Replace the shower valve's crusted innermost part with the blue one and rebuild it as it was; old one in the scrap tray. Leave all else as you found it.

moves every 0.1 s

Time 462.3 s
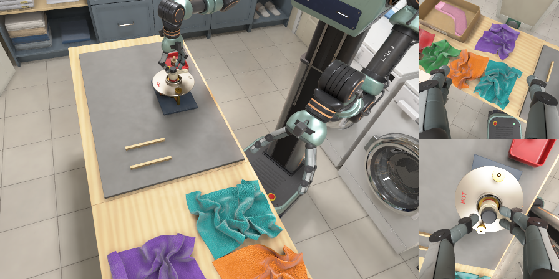C551 R473694497500600500576499565034t500474646i512525647m488525646e523647558 L548648351458581460431500572126t500575645i512426647m488426647e616653416

Rt500505500i500494500m500496500
R501499501500502501500t500505500i500494500m500494500
R501499501500503501500t500505500i500494500m500494500
R502498500500505500500t500501500i500498500
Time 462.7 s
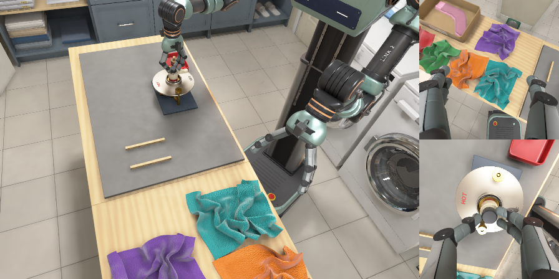C551 R473694497500600500578500563023t500479646i512519647m488519647e523647559 L548648351458581460431500572126t500575645i512426647m488426647e616653416

R502498500500511500500i500499499m500494499
R501499500500519500500t500500499m500494499
R501499501500534500500t500503499i500496499m500499500
R501499501500548500500t500510497i500492498m500496498
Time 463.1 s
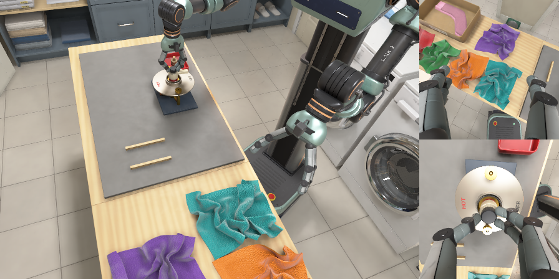C551 R473694497500600500592500538022t500478646i512518647m488515647e523647558 L548648351458582460431500572126t500575645i512426647m488426647e616653416

R501499501500554500500t500515495i500489497m500493497
R501499500500556500500m500492497
R502499500500557500500m500492497
R502499501500557500500i500489496
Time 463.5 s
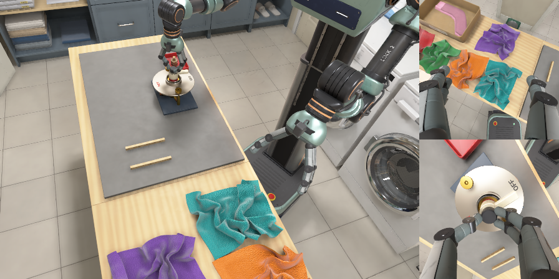C551 R473694497500600500596500471019t500480646i512517647m488515646e523647558 L548648351458582460431500572126t500575645i512426647m488426647e616653416

R502499501500556500500
R502499501500557500500t500515495i500488496m500491497
R502499500500557500500t500516493i500487495m500490496
R502499500500556500500t500517493m500489496
